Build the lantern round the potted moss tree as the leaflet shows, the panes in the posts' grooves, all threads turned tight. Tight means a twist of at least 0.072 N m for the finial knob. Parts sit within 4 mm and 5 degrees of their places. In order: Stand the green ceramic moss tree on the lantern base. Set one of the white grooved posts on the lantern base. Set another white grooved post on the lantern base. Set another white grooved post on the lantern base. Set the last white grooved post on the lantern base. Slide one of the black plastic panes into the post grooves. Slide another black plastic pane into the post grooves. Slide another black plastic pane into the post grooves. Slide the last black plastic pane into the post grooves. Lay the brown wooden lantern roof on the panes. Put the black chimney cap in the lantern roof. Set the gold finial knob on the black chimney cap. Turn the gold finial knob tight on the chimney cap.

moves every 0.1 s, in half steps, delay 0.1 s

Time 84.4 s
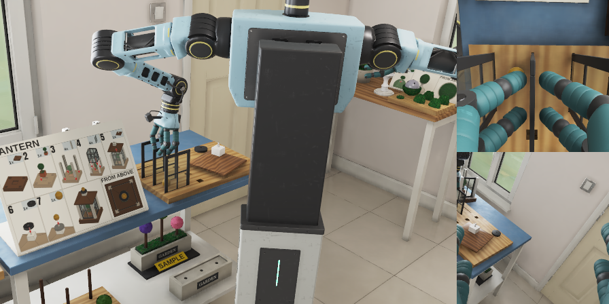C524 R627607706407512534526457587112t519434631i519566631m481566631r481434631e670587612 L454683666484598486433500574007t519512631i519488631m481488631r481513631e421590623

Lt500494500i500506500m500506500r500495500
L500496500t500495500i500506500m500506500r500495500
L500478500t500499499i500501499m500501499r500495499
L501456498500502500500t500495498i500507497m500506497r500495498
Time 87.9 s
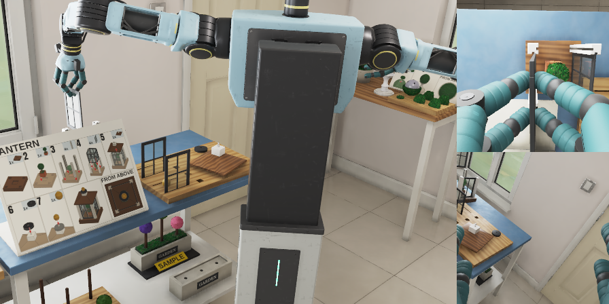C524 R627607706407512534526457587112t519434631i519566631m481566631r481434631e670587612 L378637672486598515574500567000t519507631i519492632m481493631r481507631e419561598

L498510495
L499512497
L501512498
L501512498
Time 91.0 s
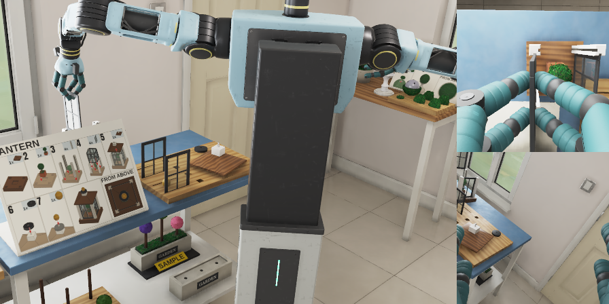C524 R627607706407512534526457587112t519434631i519566631m481566631r481434631e670587612 L377640672486598516574500567000t519507631i519493631m481493631r481507630e418562599

L501514496
L501514498
hold
L501504498
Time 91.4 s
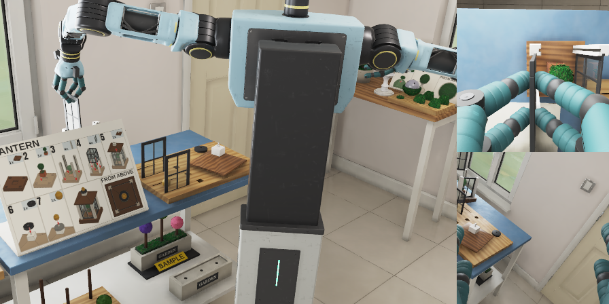C524 R627607706407512534526457587112t519434631i519566631m481566631r481434631e670587612 L377642672486598516574500567000t519507631i519493631m481493631r481507630e418562599

hold
hold
hold
L504520499499500502500
L506542500498500506500
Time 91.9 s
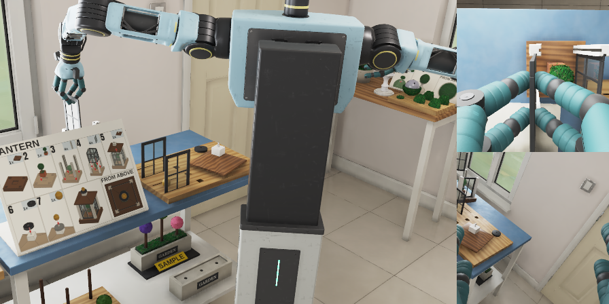C524 R627607706407512534526457587112t519434631i519566631m481566631r481434631e670587612 L377643672486598516574500567000t519507631i519493631m481493631r481507630e418563600

L508564501
L506576500498500506500
L504584499
L503590499499500502500
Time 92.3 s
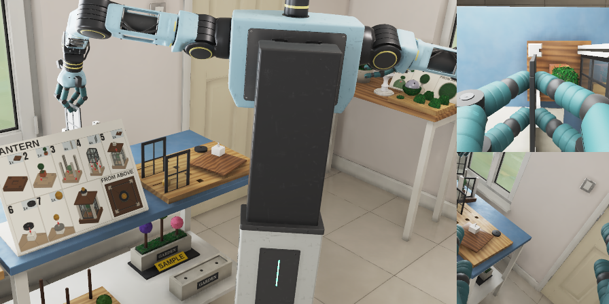C524 R627607706407512534526457587112t519434631i519566631m481566631r481434631e670587612 L378653673483598514574503567000t519507631i519493631m481493631r481507630e417566604

L501594498
L501594496
L501582496
L501566496
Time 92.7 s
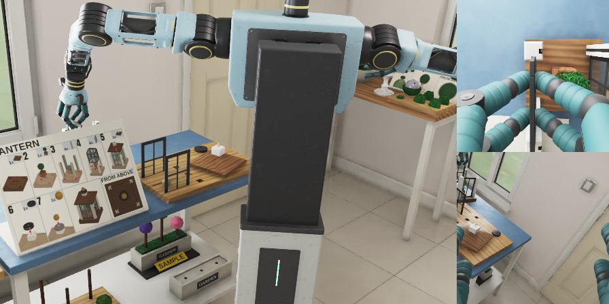C524 R627607706407513534526457587112t519434631i519566631m481566631r481434631e670587612 L378668673483598514574503567000t519507631i519493631m481493631r481507630e417572609

L501546496
L501532498
hold
L501508498
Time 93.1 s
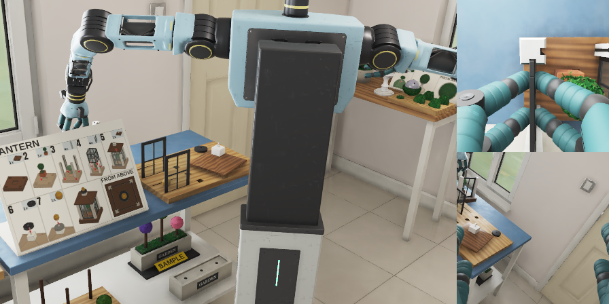C524 R627607706407512534526457587112t519434631i519566631m481566631r481434631e670587612 L378676673483598514574503567000t519507631i519493631m481493631r481507630e417576612

hold
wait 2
Lt500492497i500514493m500512494r500489495
Lt501500500i500501500m500501500r500500499
Lt500502500i500498500m500498500r500502500
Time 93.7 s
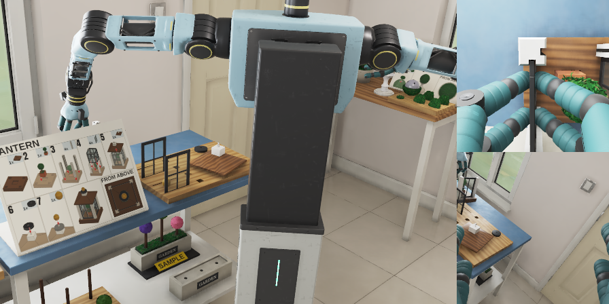C524 R627607706407512534526457587112t519434631i519566631m481566631r481434631e670587612 L378677673483598514574503567000t519507631i519492632m481493631r481508631e417576612

Lt500504500i500496500m500496500r500504500
Lt500508499i500492499m500492499r500508500
Lt500508499i500492499m500492499r500508500
Lt500505500i500495499m500495500r500504500
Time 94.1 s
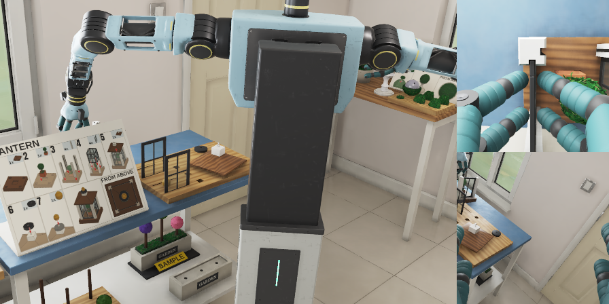C524 R627607706407512534526457587112t519434631i519566631m481566631r481434631e670587612 L378677673483598514574503567013t519515631i519486631m481486631r481515631e417576612

Li500498500
hold
hold
hold
L501472498
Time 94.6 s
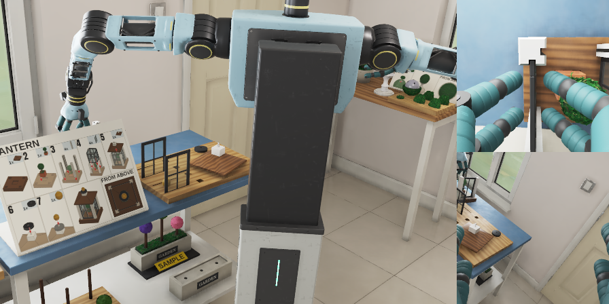C524 R627607706407512534526457587112t519434631i519566631m481566631r481434631e670587612 L378677673483598514574503567017t519516631i519483631m481484631r481516631e417576612

L499444502500496500500t500502500i500499500m500498500r500502501
L495418526503480499500
L494410551506458496500
L500422575512438496500i500499500r500501500
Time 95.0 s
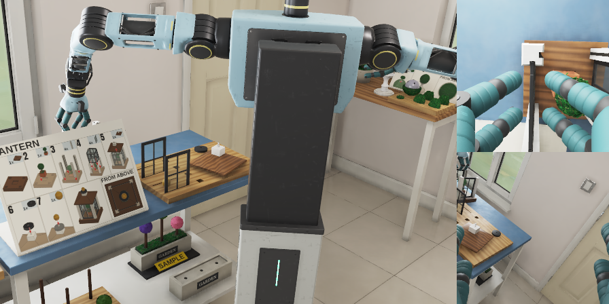C524 R627607706407512534526457587112t519434631i519566631m481566631r481434631e670587612 L378667676482597514568502573019t519518631i519483631m481482631r481517631e417573610

L515444580516426497500
L546466568520422499500
L575480546520420499500
L607490516518422496500
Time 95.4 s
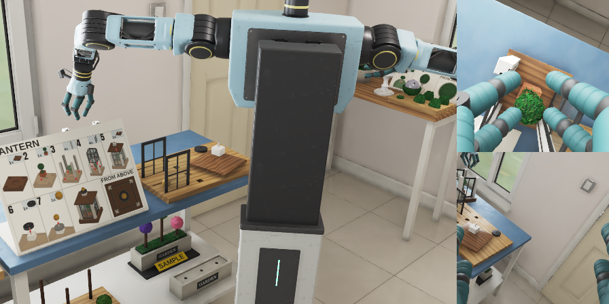C524 R627607706407513534526457587112t519434631i519566631m481566631r481434631e670587612 L383659688478597514532494594020t519518631i519482631m481482631r481518631e417574613

L627496491513424494500
L639502470505432491500
L641506458500438489500
L641510447495446490500
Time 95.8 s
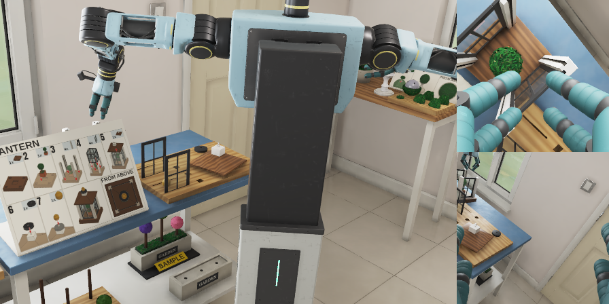C524 R627607706407512534526457587112t519434631i519566631m481566631r481434631e670587612 L404659685476597510493488599020t519518631i519482631m481482631r481518631e417572611

L639512440491450488500
L637514435491456490500
L634514432488458491500
L633516427488460493500
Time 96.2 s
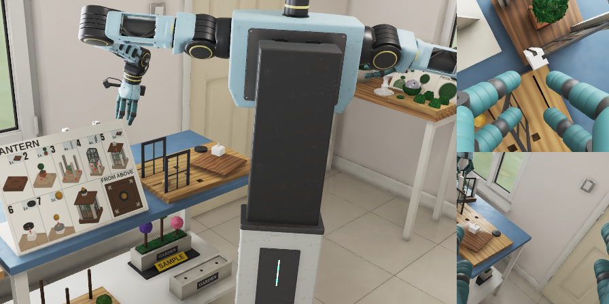C524 R627607706407512534526457587112t519434631i519566631m481566631r481434631e670587612 L426661676479598501468492594020t519518631i519482631m481482631r481518631e417571610

L633518427489462494500
L632522425491464495500
L630526424491466495500
L626532425492466497500
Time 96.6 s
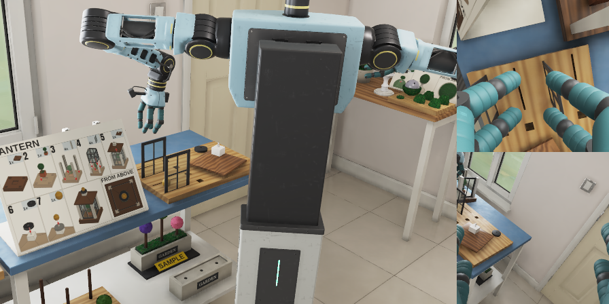C524 R627607706407512534526457587112t519434631i519566631m481566631r481434631e670587612 L447664664482598493449497586020t519518631i519482631m481482631r481518631e417575613

L617538430494468498500
L589544443496472501500
L559546462496478501500e509542533
L530536477
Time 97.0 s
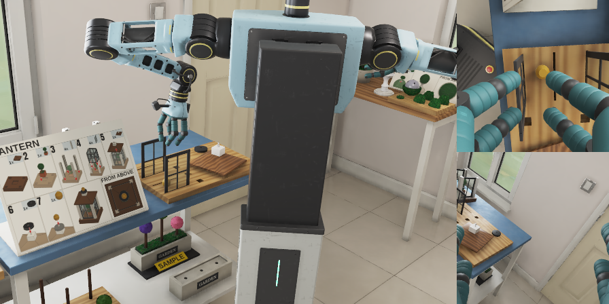C524 R627607706407512534526457587112t519434631i519566631m481566631r481434631e670587612 L463671655484598487436499576020t519518631i519482631m481482631r481518631e419583619

hold
hold
L501500498501500498500
hold
